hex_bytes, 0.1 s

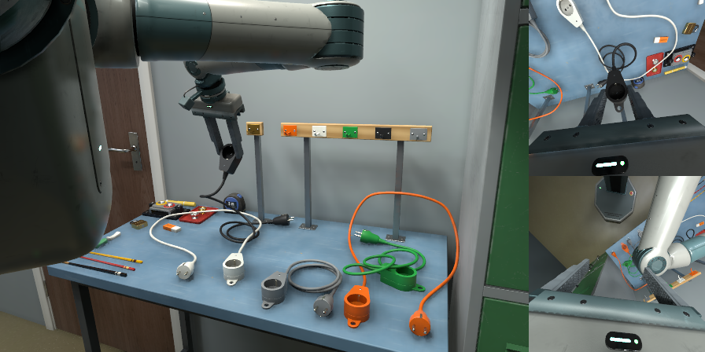R 163 -143 589, 0 100 0, -36 0 93, 128. L -103 225 1014, 13 91 39, -87 -8 48, 49. Camera 494, -1 28 96, 100 5 0

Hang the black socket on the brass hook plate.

8008008008008008000007C17F97FC800800800B1C
